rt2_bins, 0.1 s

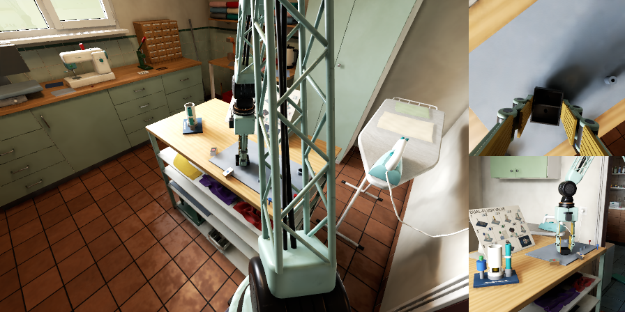R 484 -408 49, 0 0 -100, -71 70 0, 55. Camera 37 147 642, 52 -57 -64, -74 -67 0

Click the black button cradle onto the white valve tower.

0 128 128 134 128 128 128 189
